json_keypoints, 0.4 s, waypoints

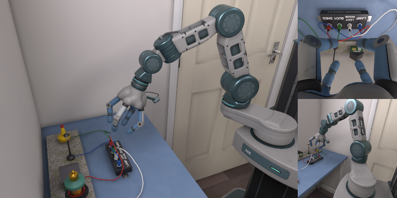R 543 -329 179, 45 -9 -89, 76 56 32, 63, tips 0 -41 158, 41 0 157, 0 41 158, -41 0 157. Camera 881 338 699, -50 -72 -48, -82 57 1
{"arm": {"points": [489.2, -317.3, 286.0, 511.3, -351.8, 165.9, 574.5, -305.2, 192.8], "thumb": [0.0, -41.2, 157.5], "index": [41.1, 0.0, 157.3], "middle": [0.0, 40.9, 157.8], "ring": [-41.4, 0.0, 157.3]}}

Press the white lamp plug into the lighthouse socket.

{"done": true}
